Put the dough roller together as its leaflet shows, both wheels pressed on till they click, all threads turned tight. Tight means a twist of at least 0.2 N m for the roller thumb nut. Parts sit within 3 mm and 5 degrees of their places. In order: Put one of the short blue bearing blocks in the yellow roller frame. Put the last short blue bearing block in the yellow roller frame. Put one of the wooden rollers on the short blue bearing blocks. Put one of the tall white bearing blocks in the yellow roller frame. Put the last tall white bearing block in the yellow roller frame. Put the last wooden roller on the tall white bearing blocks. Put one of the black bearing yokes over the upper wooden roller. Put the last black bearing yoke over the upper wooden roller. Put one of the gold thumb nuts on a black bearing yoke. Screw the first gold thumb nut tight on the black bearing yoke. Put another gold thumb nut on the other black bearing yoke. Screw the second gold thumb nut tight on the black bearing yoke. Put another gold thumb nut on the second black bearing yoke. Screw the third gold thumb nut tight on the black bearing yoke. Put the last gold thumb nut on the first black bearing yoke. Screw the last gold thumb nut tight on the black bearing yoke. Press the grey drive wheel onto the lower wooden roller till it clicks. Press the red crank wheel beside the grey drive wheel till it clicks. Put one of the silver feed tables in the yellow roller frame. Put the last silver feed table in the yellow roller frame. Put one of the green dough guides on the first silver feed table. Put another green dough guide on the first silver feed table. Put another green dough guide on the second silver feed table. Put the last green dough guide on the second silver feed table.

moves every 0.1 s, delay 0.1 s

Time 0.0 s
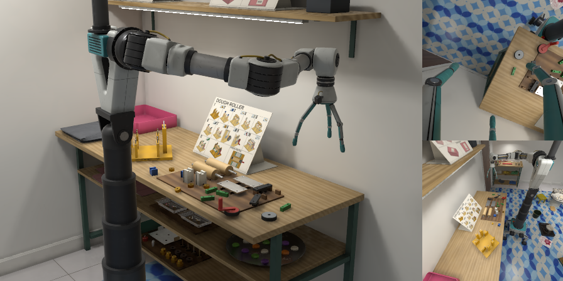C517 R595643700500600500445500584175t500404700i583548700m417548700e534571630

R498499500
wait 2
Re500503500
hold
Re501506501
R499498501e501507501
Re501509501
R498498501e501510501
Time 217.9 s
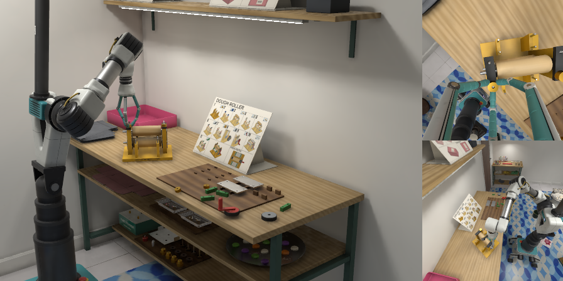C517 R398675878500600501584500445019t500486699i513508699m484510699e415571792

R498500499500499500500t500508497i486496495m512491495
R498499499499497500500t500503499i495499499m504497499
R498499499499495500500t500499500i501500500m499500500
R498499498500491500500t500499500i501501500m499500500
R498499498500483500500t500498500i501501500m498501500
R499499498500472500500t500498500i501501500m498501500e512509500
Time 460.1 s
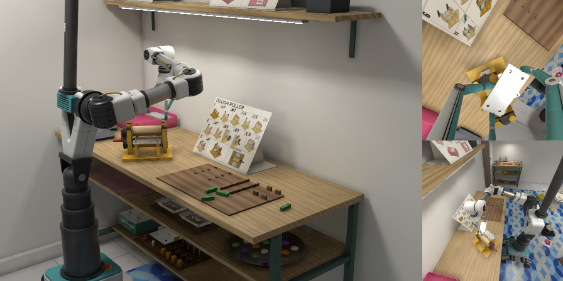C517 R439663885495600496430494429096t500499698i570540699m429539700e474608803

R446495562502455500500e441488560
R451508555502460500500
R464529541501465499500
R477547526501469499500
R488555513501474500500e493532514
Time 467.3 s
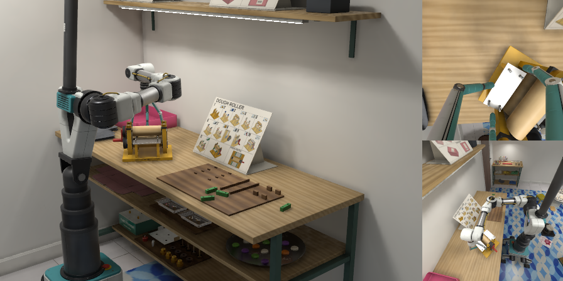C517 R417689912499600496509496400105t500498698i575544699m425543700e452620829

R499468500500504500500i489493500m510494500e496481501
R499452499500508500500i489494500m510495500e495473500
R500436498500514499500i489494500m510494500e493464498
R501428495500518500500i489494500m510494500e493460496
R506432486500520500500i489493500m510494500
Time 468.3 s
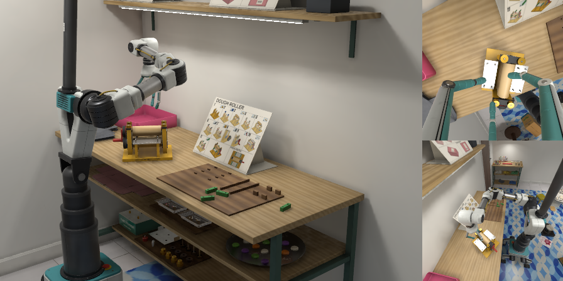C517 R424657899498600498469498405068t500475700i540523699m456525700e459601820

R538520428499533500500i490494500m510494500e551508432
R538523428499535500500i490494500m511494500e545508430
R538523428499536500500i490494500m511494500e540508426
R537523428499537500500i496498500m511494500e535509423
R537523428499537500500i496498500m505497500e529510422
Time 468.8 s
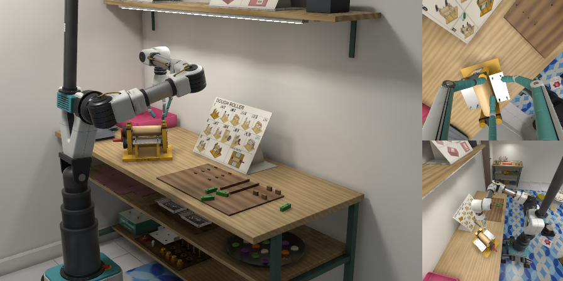C517 R440664871498600499430498429044t500475700i525514699m473516700e479603792

R537524429499538500500i499500500m501500500
R537523429499538499500t500505499i494496499m505497499
R537523429499538499500t500500499i498499500m502499500
R538523429499538499500t500499500e507515415
R538523429499538500500e501516413
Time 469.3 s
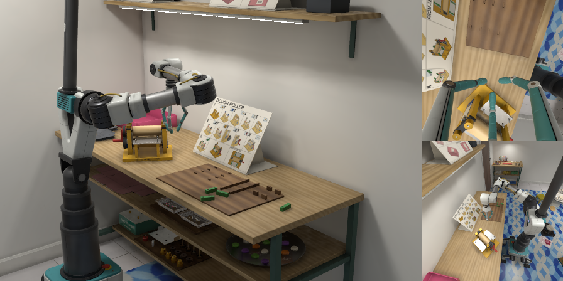C517 R456674843498600500404499473034t500477699i520512699m479512699e488607761

R537523429499538500500e495518413
R537523429499537499500e489519415
R536523428499536499500
R536523428499535499500
R535523428499534499500
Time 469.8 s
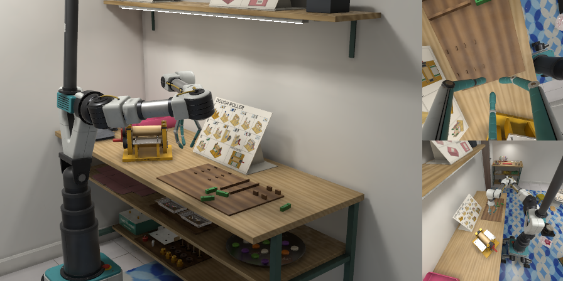C517 R471683815499600501403499523036t500475700i521512699m479512700e486614727

R535523428499532499500
R533523427499530499500
R532523426499528499500
R531522426499526499500
R529522427499524499500
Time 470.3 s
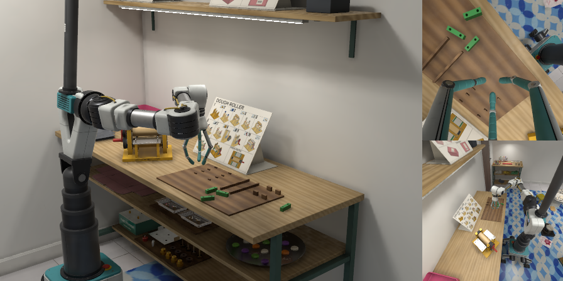C517 R485692786500600501421499561036t500475700i521512699m479512700e473623698

R525520433499520500500
R521519442499516500500
R514519459499510499500
R508519476499506499500
R503515489
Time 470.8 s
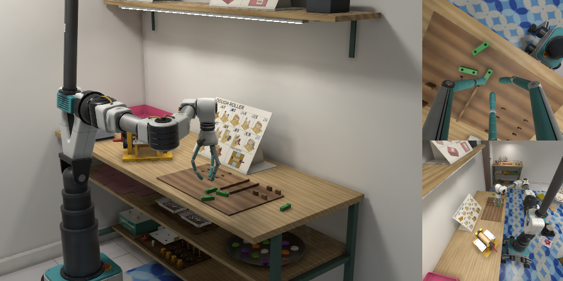C517 R495700763500600501437499578036t500475700i521512699m479512700e457628680

R501509496
hold
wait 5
R498499501
hold
hold
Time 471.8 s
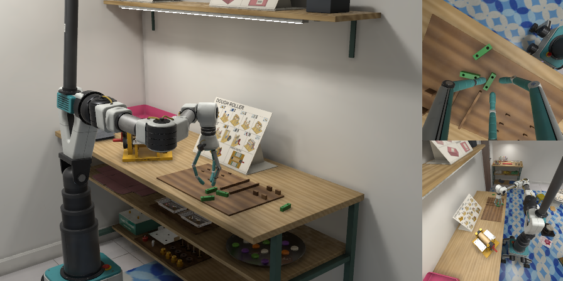C517 R495704761500600500439500579036t500475700i521512699m479512700e456628678

R499499501
hold
hold
Ri493496500m508495500
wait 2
Ri497498500
hold
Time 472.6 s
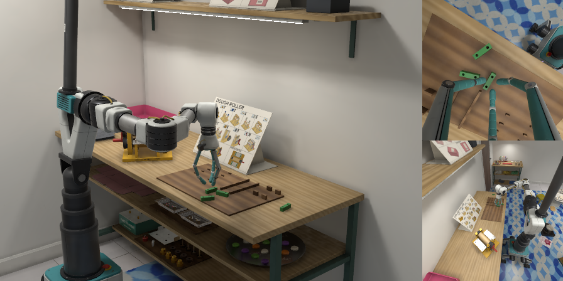C517 R495704762500600500439500579026t500475700i514509699m486508700e456628679

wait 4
R499504500500498500500
R499509499500496500500
R499516499500495500500
R499520500500496500500
R500518499
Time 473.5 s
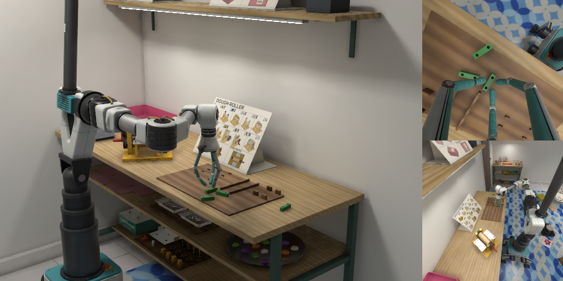C517 R496706761500600500436500577024t500475700i513508699m487507700e456629679

R500513499
R500507499
R499503499
hold
hold
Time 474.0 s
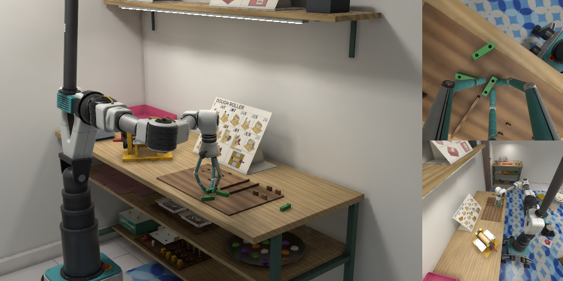C517 R496711761500600500435500576024t500475700i513508699m487507700e456629679

hold
Rt500503501
hold
Rt500504501
Rt500506500
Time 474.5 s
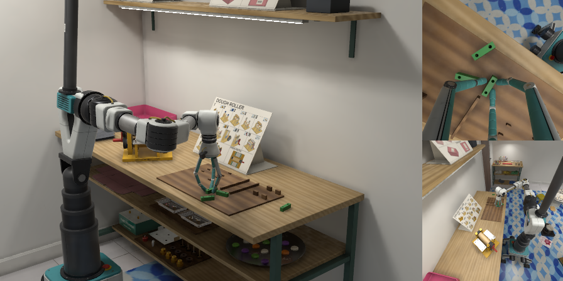C517 R496711761500600500435500576022t500478700i513508699m487507700e456629679

Rt500506500
Rt500507499
Rt500507499
Rt500508498
Rt500509498i501499501
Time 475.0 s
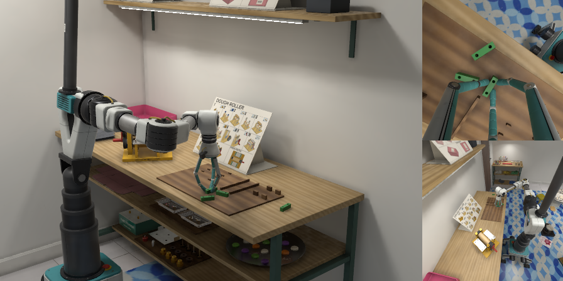C517 R496711761500600500435500576018t500485700i513509699m487509700e456629679

Rt500510497i501497501m500497499
Rt500510497i501495501m500495499
Rt500510497i501493499m500493498
Ri500492498m500492498
hold
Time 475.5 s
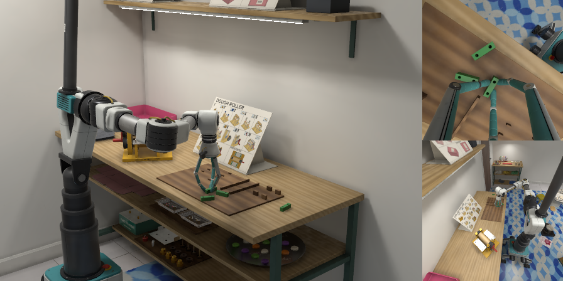C517 R496711761500600500435500576018t500487700i514509700m487510699e456629679

R499499500
R499494500
R499488500
R499480500
R498477500
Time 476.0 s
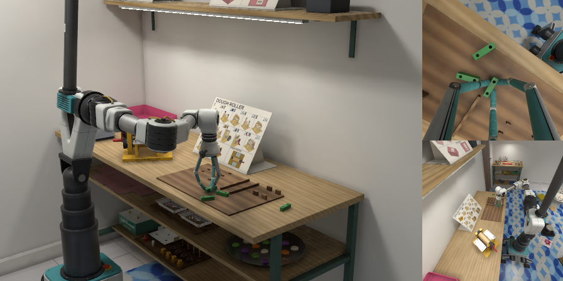C517 R496709761500600500435500576018t500487700i514509700m487509699e456629679

R498481500
hold
hold
R499497501
hold
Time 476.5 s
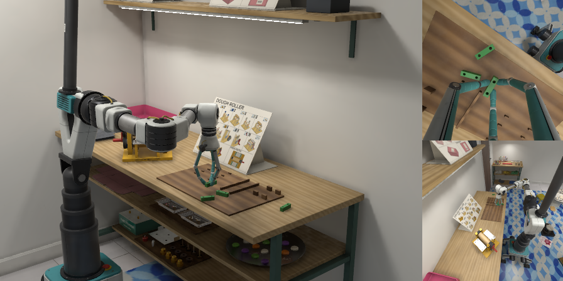C517 R496704761500600500435500576018t500487700i514509700m487509699e455628678

hold
hold
R498493502
R497487505
R492484518500498500500
R486484533500495500500
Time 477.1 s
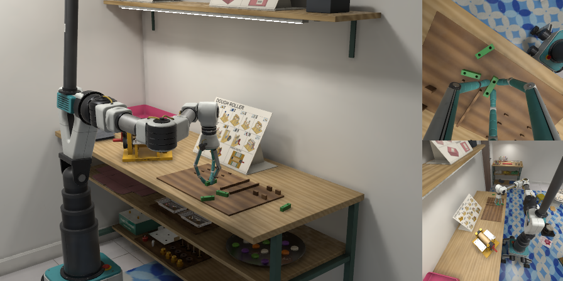C517 R496702761500600500435500576018t500487700i514509700m487509699e456628679

R478485552500491500500
R472485566500488500500
R466485574500485500500e546485554
R463485578500482500500
R461484578500480500500
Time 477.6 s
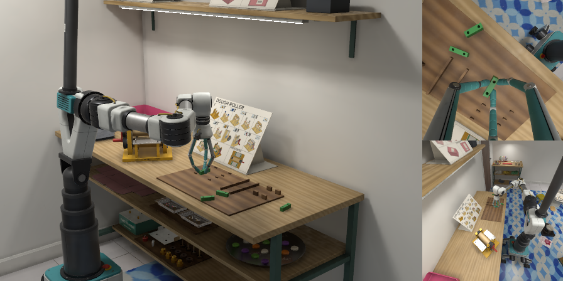C517 R488697781500600500426500568018t500487700i514509700m487509699e469627692

R458484576500479500500
R457484576500478501500
R455484575500477501500e529482579
R453484574500477501500e523481582
R451484573500477500500e517482583
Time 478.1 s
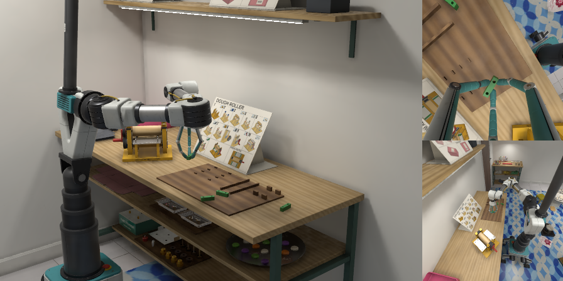C517 R473691811500600499410500544018t500487700i514509700m487509699e485619721

R449484572501477500500e510485585
R449484572501478500500e504487585
R448485572501479501500e497487586
R448485571500480501500e491489586
R449485570500482500500e485490584
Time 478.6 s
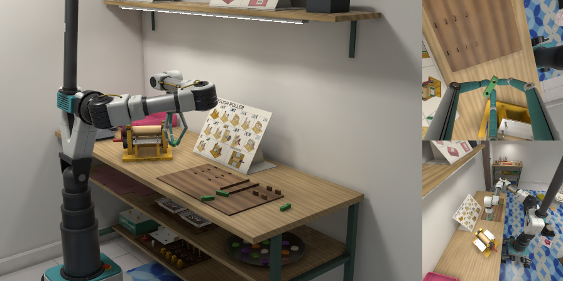C517 R454685840500600499401500515018t500487700i514509700m487509699e489612757

R451486567500484500500e480491579
R457489558501487500500e479493566
R465495547501491500500e482497550
R476505531
R486513517501497500500
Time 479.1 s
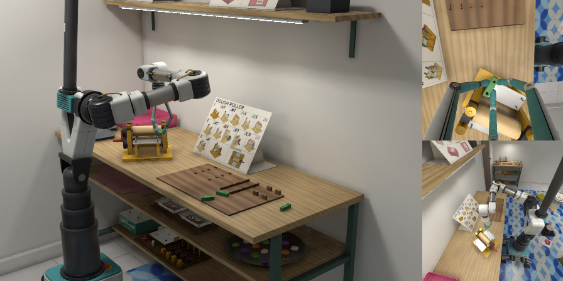C517 R436680865500600498400500494018t500487700i514509700m487509699e482608787

R493514507
hold
R498504501501500500500
hold
R499501500
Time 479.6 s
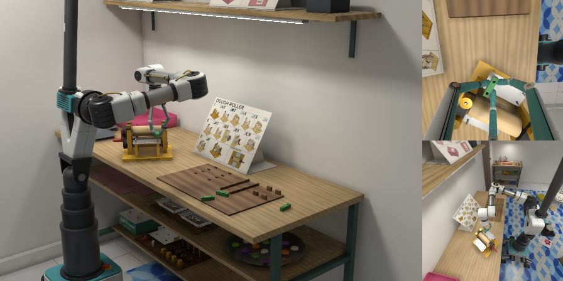C517 R433684869500600499400500491018t500487700i514509700m487509699e481610792

hold
hold
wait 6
R499501501499500500500
R499502501
hold
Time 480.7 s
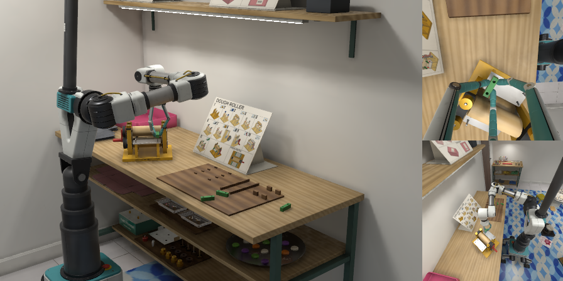C517 R433684869500600499400500491018t500487700i514509700m487509699e481610792

R498502500
R498502500
R498503500
R498503500
R499504500
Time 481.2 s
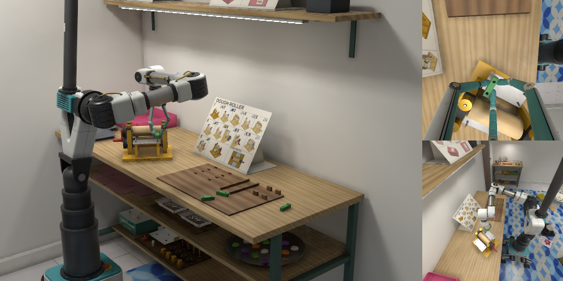C517 R433685869500600498400500491018t500487700i514509700m487509699e481611792

hold
hold
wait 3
R498504501
R498508500
R498511500
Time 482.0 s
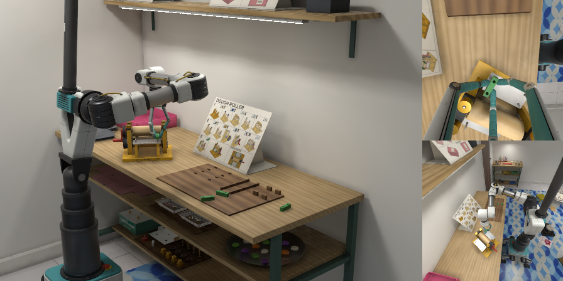C517 R433686869500600498400500491018t500487700i514509700m487509699e481611792

R499510500
hold
hold
R498501500
R498501500
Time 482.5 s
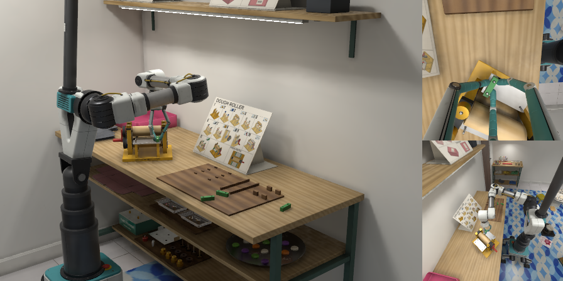C517 R433690869500600498400500491018t500487700i514509700m487509699e481613792

hold
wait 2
Rt500497499i500499500m500498501
Ri500498500m500497502
Rt500497499i500497500m501495501
Rt500497498i500496499m501494500
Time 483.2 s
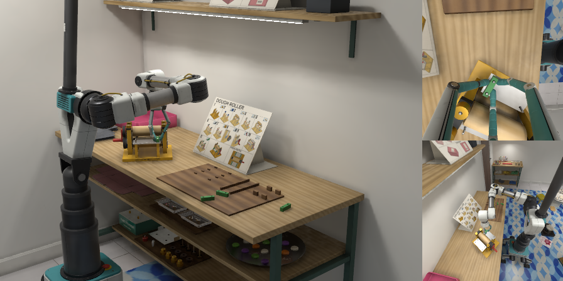C517 R433690869500600498400500491019t500483699i513508700m487508700e481614793

Rt500496499i499496499m501494499
Rt500493500i499496499m500495498
Rt500492502m498497499
hold
hold
R498499501
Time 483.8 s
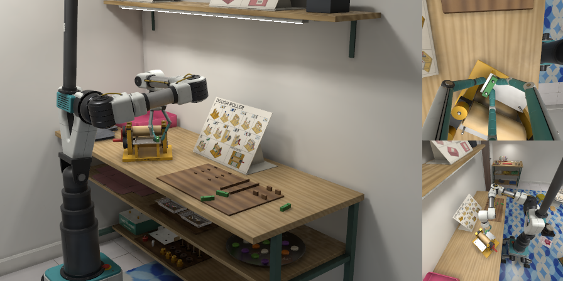C517 R433690869500600498400499491025t500473700i513507699m486507700e481614793

R497499500
R496498500
R497497500i500502501m501502500
R498491501i501505501m503504500
R499486500m503505499
R499482499t500501500i500501500m501501500
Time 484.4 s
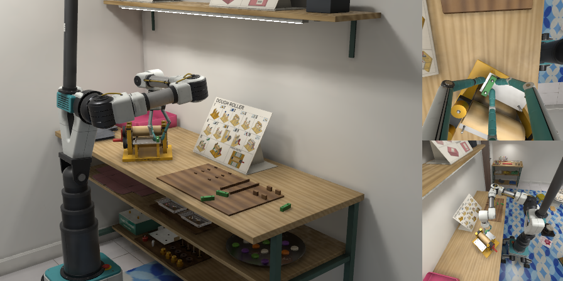C517 R432689869500600498400500491026t500473700i513508700m487508700e481613793

R501482496500502500500t500502500i500498500m499498500
R508486486500506500500e505491484
R517492473500510500500e511493469
R528499457500517500500e518498449
R537505443500524500500e520502434
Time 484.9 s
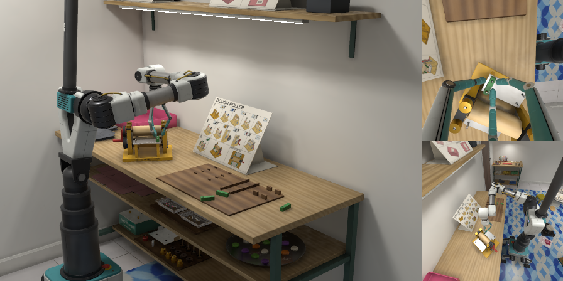C517 R434683866500600498400500496024t500475700i514508700m487508699e482610788

R543508434500531500500e520506420
R546510430500536500500e515508415
R546510429500540500500e510510409
R546511428499543500500e503512410
R546511428499545500500e496512409
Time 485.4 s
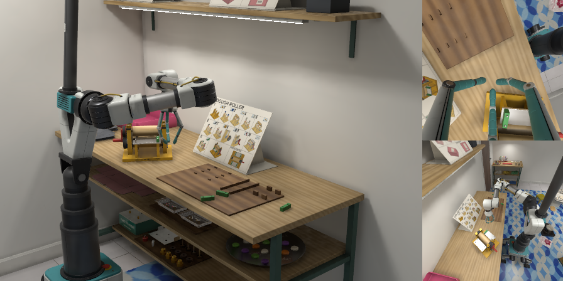C517 R451686841499600500407499536024t500475700i514508700m487508699e489611758

R546511428499547499500
R546510428499548499500
R546510428499549499500
R546510428500549499500
R547511428500549499500
